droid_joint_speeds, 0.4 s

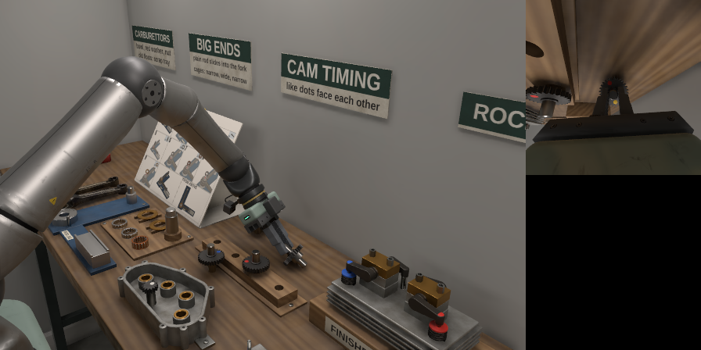R joints -15 50 6 85 -54 56 -58, 658 61 42, 23 -57 -79, 92 38 0, 16. Torso joints 542. Camera 53 -646 597, 56 74 -38, 79 -61 -1

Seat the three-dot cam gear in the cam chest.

[0.01, -0.05, 0.01, 0.01, 0.02, 0.03, -0.04, 1.00, 0.000]
